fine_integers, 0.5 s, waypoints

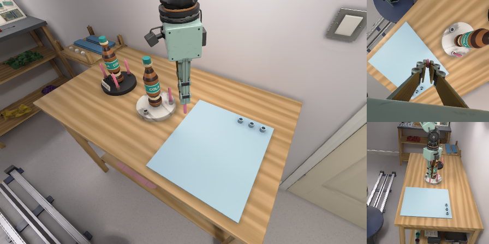R 733 -53 179, 1 -1 -100, 74 67 0, 10. Camera 365 -294 567, 53 36 -76, 53 -85 -3
73284,-5260,17856,12716,28536,-120,1048

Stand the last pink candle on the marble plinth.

70413,10697,16544,7711,30428,-34,102
